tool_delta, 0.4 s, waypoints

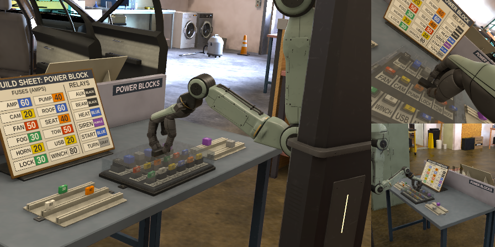R -41 528 1678, -2 100 1, -80 -3 60, 16, tips 19 39 148, 31 73 150, 8 74 150, -13 52 67. Base. Camera 613, 2 25 97, 100 -8 0

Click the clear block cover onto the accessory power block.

R500499500500500500522t501489500i500512499m500513500r500497510 B500500500
